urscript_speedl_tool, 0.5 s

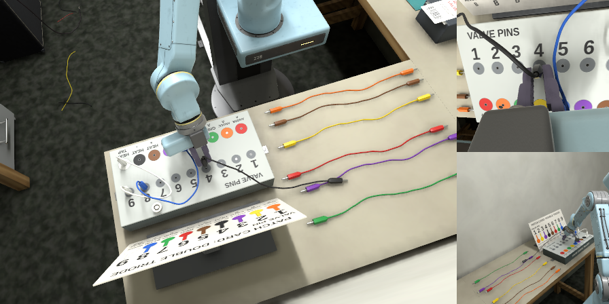R -100 675 296, 23 85 -47, -90 1 -43, 13. Camera 780, -6 91 42, 100 7 0

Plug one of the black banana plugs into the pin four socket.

speedl(in_tool([-0.023, -0.001, 0.042, 0.01, 0.00, 0.01]), a=5)
rq_move(254)
